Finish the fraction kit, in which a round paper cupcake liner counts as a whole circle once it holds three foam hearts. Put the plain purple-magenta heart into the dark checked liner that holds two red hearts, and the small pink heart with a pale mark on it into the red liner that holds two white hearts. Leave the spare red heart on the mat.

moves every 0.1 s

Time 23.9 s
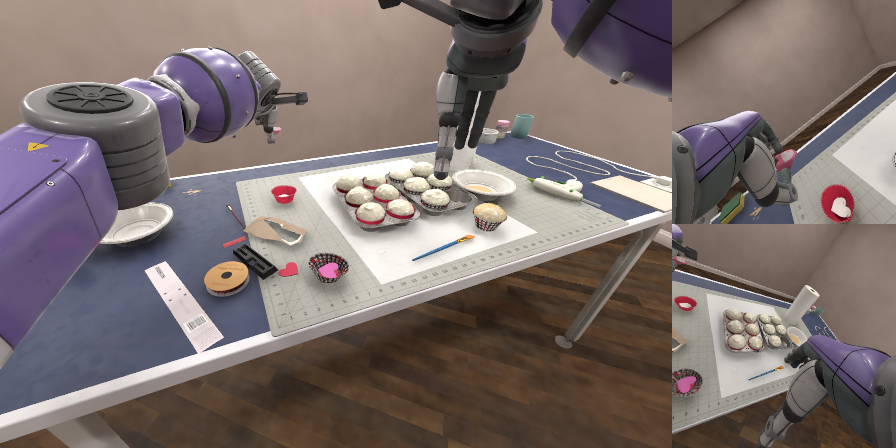C534 R535531339500600500540500591096t515488623i521606624m504606625r487607622e575509266 L459552429492592538519539410014t517474606i517433608m506457573r490459565e446522316

L499499501e500501499
L499501500501500500500
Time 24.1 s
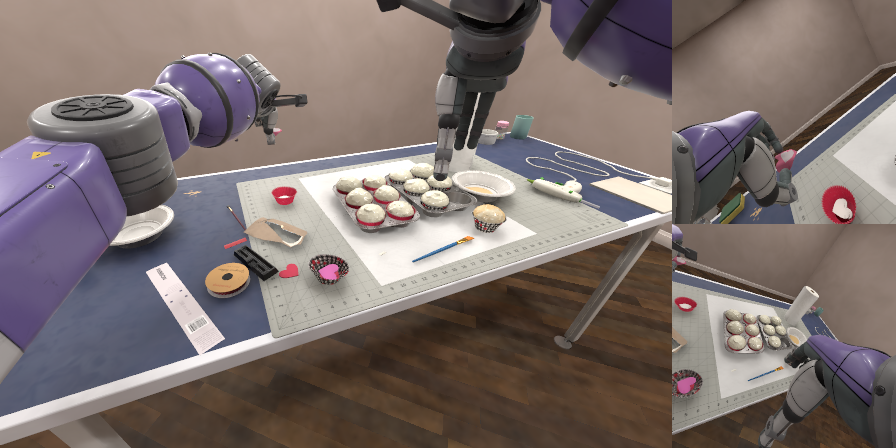C534 R535532339500600500540500592096t515488623i521606624m504606625r487607622e575509266 L459553430492592539519539410014t517474606i517433608m506457573r490459565e446524317

hold
hold
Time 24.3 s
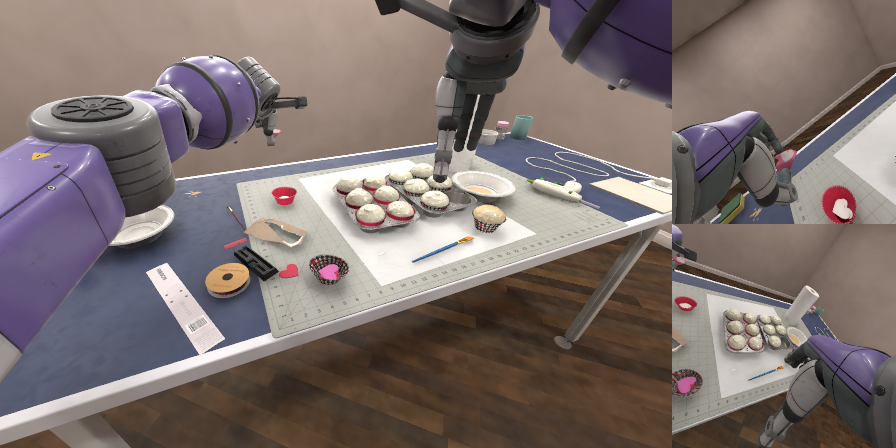C534 R535532339500600500540500592096t515488623i521606624m504606625r487607622e575509266 L459553430492592539518540410014t517474606i517433608m506457573r490459565e446524317

R500502500 L500501500
R500507500e501505500 L501507500e500505501
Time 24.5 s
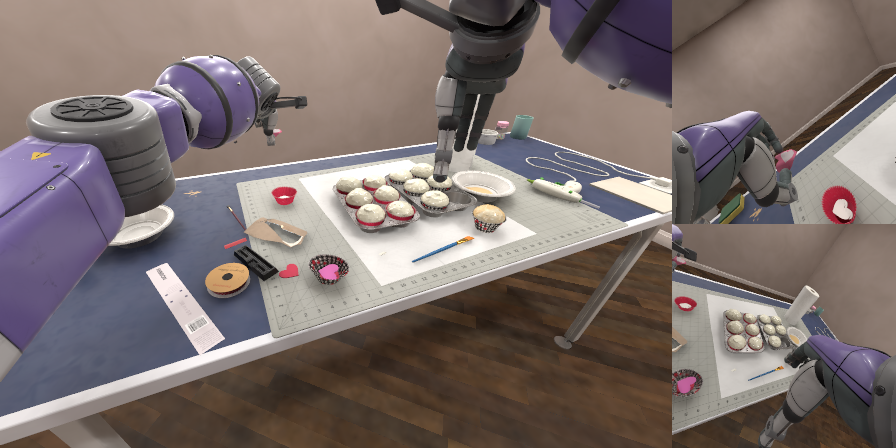C534 R535532339500600500540500592096t515488623i521606624m504606625r487607622e575509266 L459553430492592539519540410014t517474606i517433608m506457573r490459565e446524317

R500515501e501510500 L501516500e497510502
R501521501e503516502 L500523501e494514503
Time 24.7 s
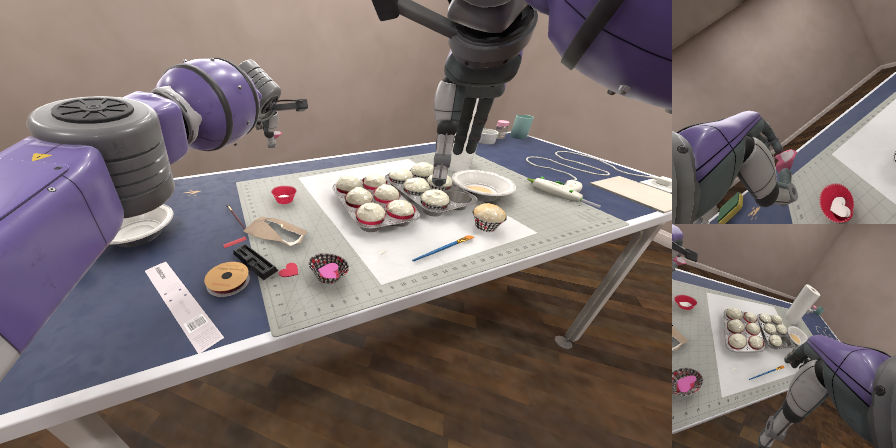C534 R534533339500600500540500592096t515488623i521606624m504606625r487607622e576509266 L459554430492592539519540410014t517474606i517433608m506457573r490459565e445524317

R501526501e505520502 L500527501499500500500e494517503
R500526500e504521503 L500525500e494518503
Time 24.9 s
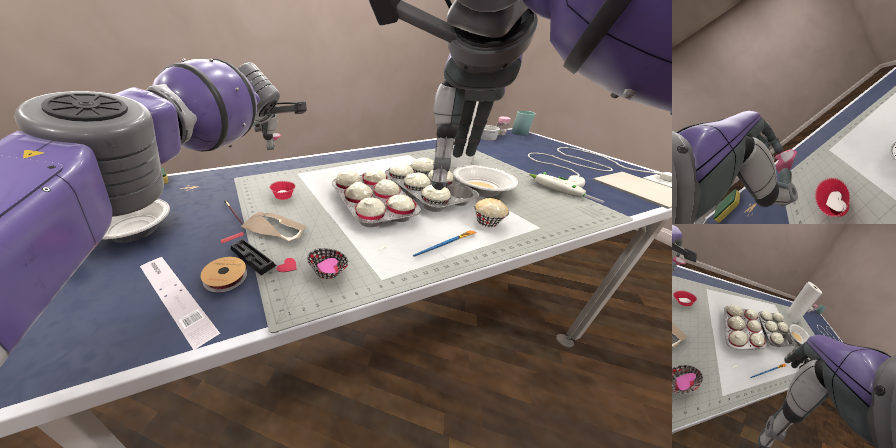C534 R534534338500600500540500592096t515488623i521606624m504606625r487607622e576509265 L458556429492592539519540410014t517474606i517433608m506457573r490459565e443523316

R500522500499500500500e503519503 L501522500e493516502
R500519500e502518503 L500519500e492514502
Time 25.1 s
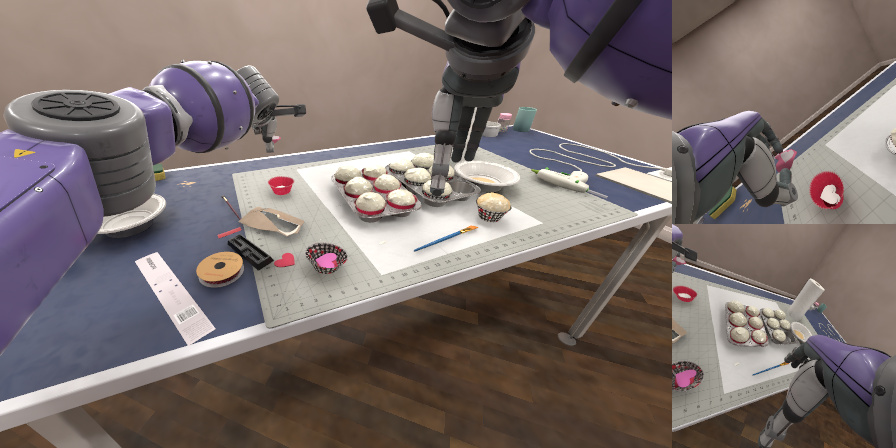C534 R534535337500600500540500591096t515488623i521606624m504606625r487607622e577509265 L458556428492592539518539410014t517474606i517433608m506457573r490459565e441522316

R500520500e503519503 L500521500e493516503
R500522501e503521503 L500522500e493517503
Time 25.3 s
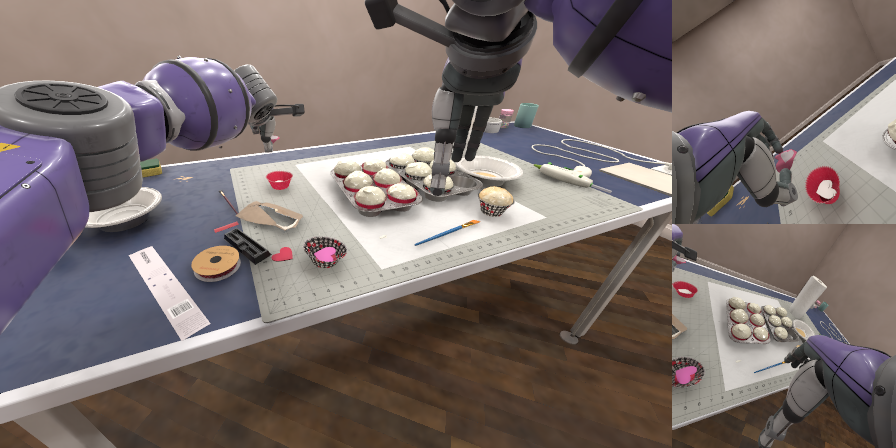C534 R533535336500600499540501592096t515488623i521606624m504606625r487607622e577508264 L458556426492592539519539410014t517474606i517433608m506457573r490459565e439521315

R500522501e504522504 L500522500e492517503
R500522500e504522504 L499521500e492518503
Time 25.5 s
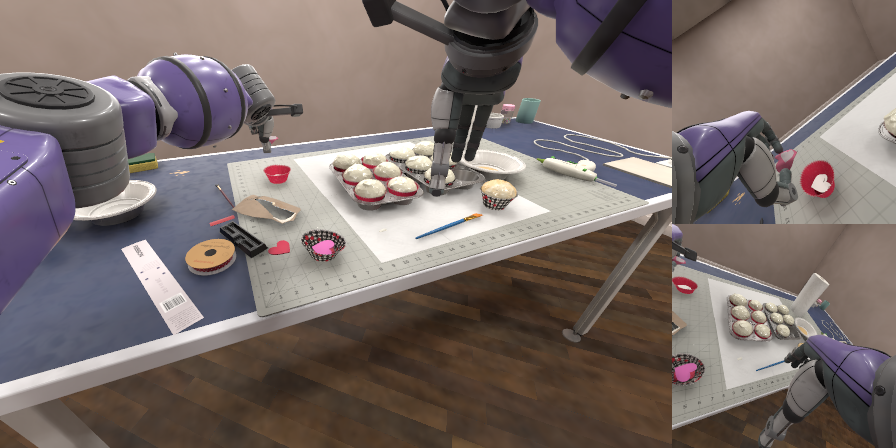C534 R533534335500600499540501591096t515488623i521606624m504606625r487607622e577508264 L457556425492592539519539410014t517474606i517433608m506457573r490459565e437519314

R500522499e504523504 L500521500e494517503
R500522500e504523504 L500522500e494517503
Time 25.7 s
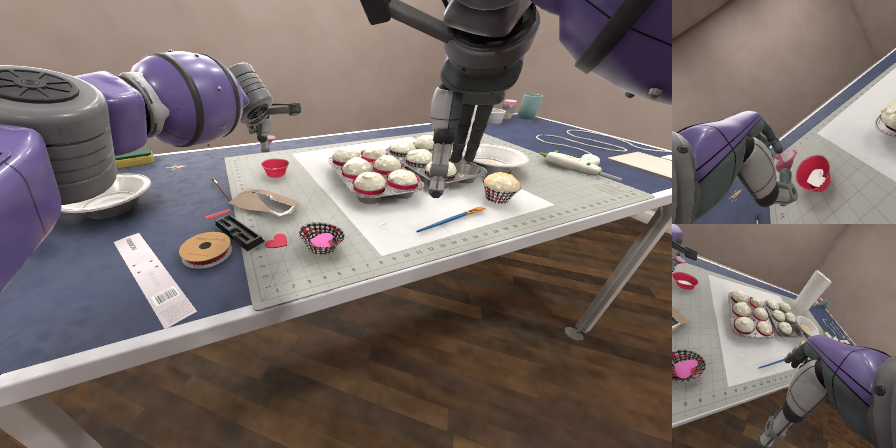C534 R532534333500600499540500592096t515488623i521606624m504606625r487607622e577507263 L456555424492592538519539410014t517474606i517433608m506457573r490459565e435518313

R500521500e504523505 L500521500e493517502
R499518499e503519503 L499517499e493513502
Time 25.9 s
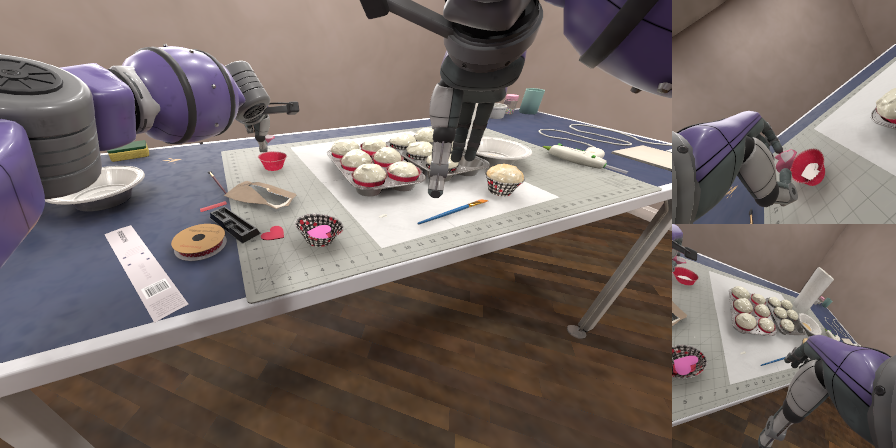C534 R531533332500600499540501591096t515488623i521606624m504606625r487607622e577507263 L455555422492592538518539410014t517474606i517433608m506457573r490459565e433516312

R499510499501500500500e502515503 L500510499e494510501
R500504498 L500504499e497505499
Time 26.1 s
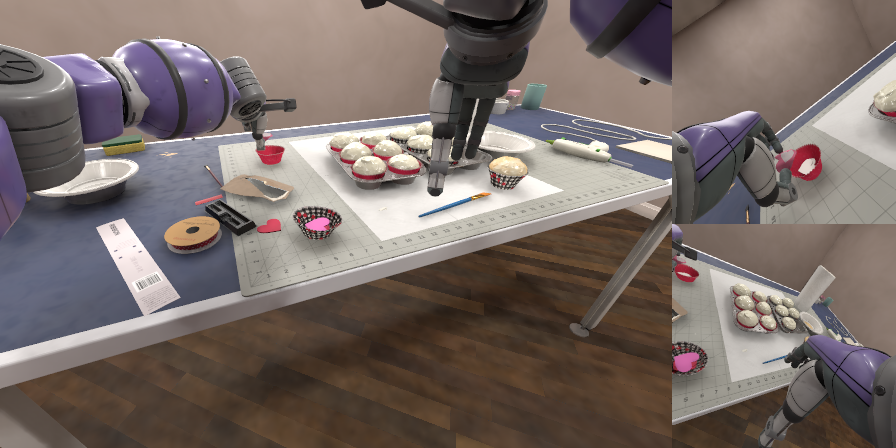C534 R530531330500600500540500591096t515488623i521606624m504606625r487607622e577505262 L455552420492592539519539410014t517474606i517433608m506457573r490459565e431514311

L500499500501500500500
hold
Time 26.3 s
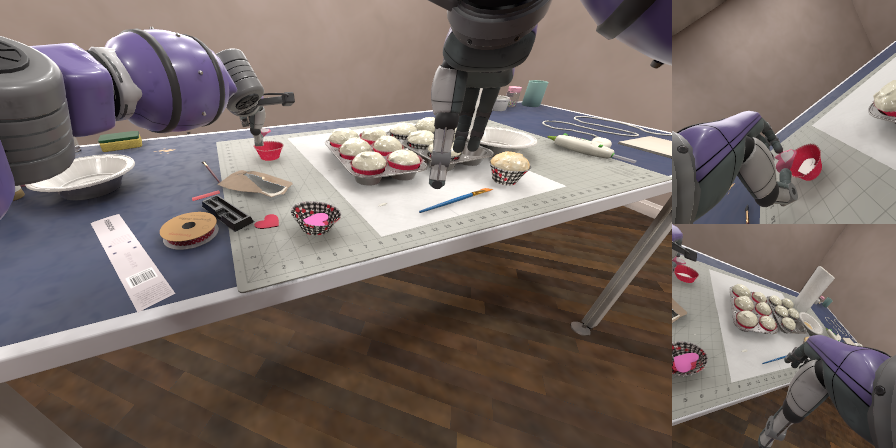C534 R530529329500600500540500591096t515488623i521606624m504606625r487607622e577504261 L455550420492592539519540410014t517474606i517433608m506457573r490459565e430512310

hold
R500502501
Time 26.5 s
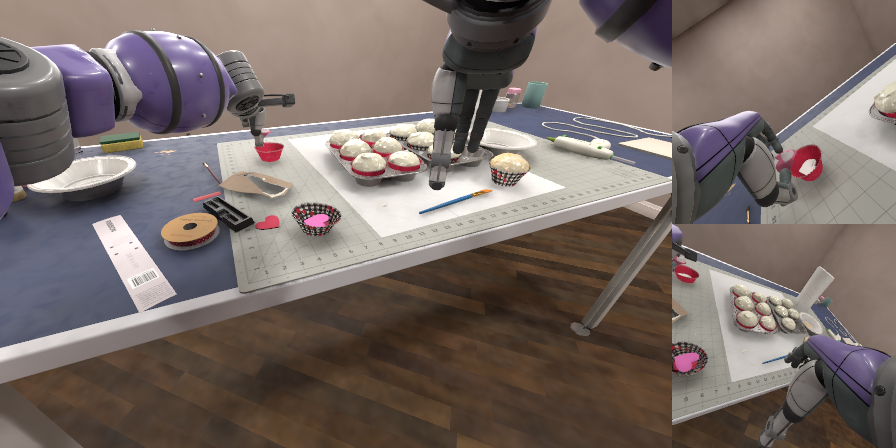C534 R530529329500600500540500592096t515488623i521606624m504606625r487607622e577505262 L455550420492592539519540410014t517474606i517433608m506457573r490459565e430512310

hold
L500501502
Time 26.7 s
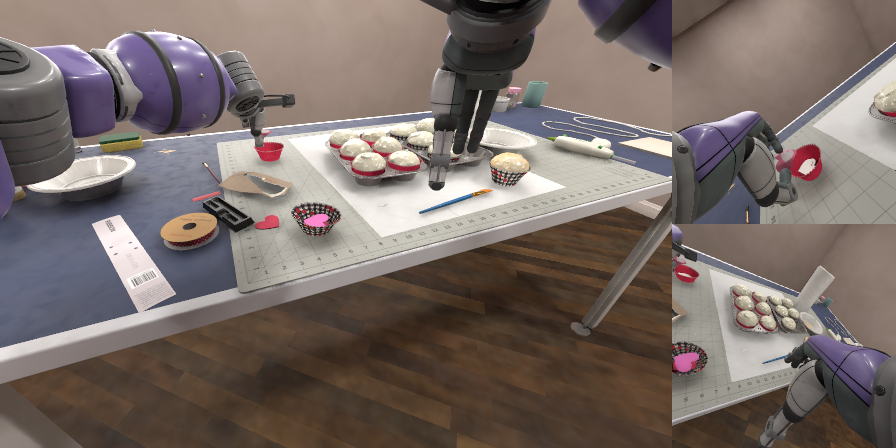C534 R530530329500600500540500591096t515488623i521606624m504606625r487607622e577505262 L455551420492592539519540410014t517474606i517433608m506457573r490459565e430512310

L500503506
L501507513
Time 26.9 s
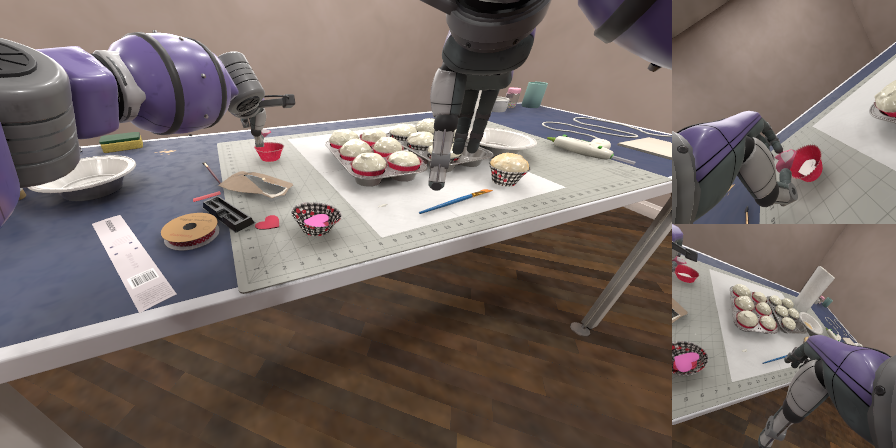C534 R530529329500600500540500591096t515488623i521606624m504606625r487607622e577505262 L454551421492592539519540410014t517474606i517433608m506457573r490459565e432513311

L502510518499500500500
L501510517
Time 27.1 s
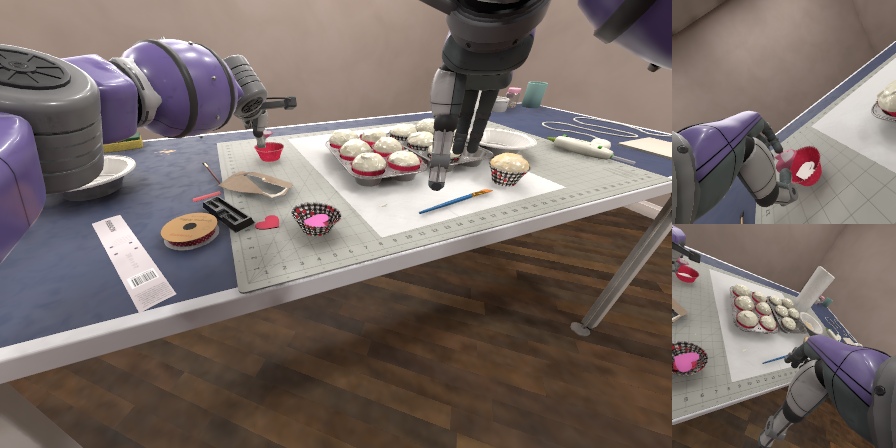C534 R530530329500600500540500591096t515488623i521606624m504606625r487607622e577505262 L455553425492592539519539410014t517474606i517433608m506457573r490459565e437516313

L502508512
L503505509501500500500e516519504
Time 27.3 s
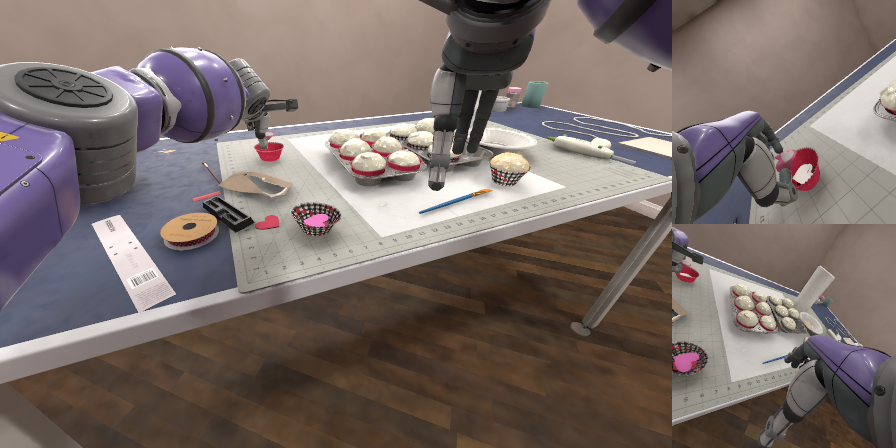C534 R530530329500600500540500591096t515488623i521606624m504606625r487607622e577505262 L455555427492592538519539410014t517474606i517433608m506457573r490459565e442519314

L501507507e511524505
L497510505e507521503
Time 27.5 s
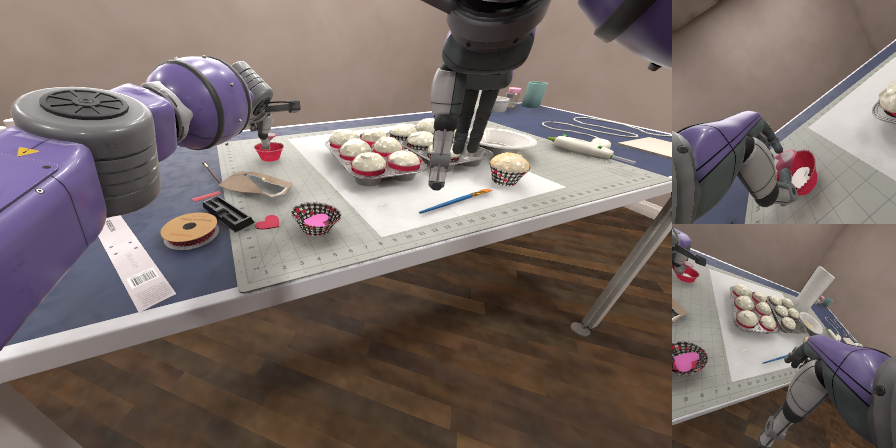C534 R530529329500600500540500591096t515488623i521606624m504606625r487607622e577505262 L456556429493592539519539410014t517474606i517433608m506457573r490459565e445524315

L497507502e501513501
Le500507501
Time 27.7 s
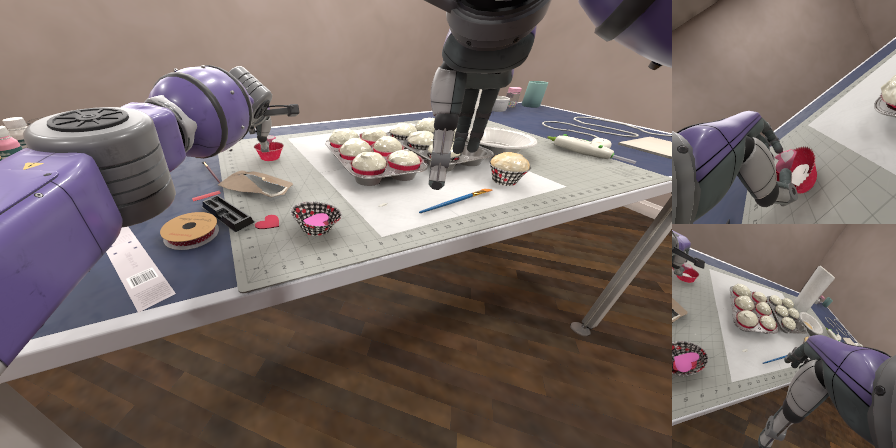C534 R530529329500600500540500591096t515488623i521606624m504606625r487607622e577504262 L455557429492592539519540410014t517474606i517433608m506457573r490459565e445527315

hold
hold
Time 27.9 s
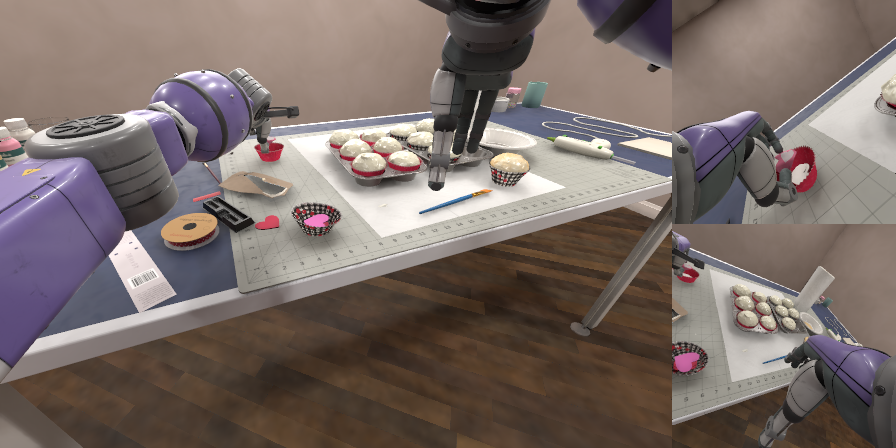C534 R530530329500600500540500592096t515488623i521606624m504606625r487607622e577505262 L455558429492592539519540410014t517474606i517433608m506457573r490459565e445528315

hold
hold
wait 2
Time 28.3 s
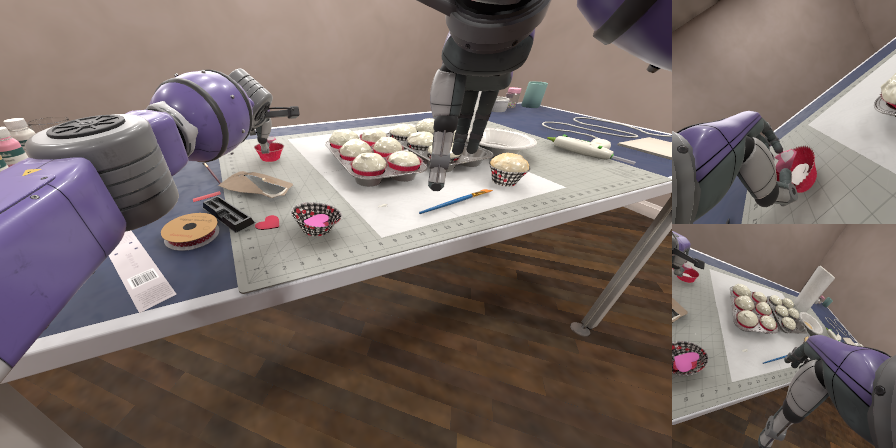C534 R530530329500600500540500592096t515488623i521606624m504606625r487607622e577505262 L455558429492592539519540410014t517474606i517433608m506457573r490459565e445528315

Lt500502500i500498500
Lt500505500i500494500m500500501r500501501
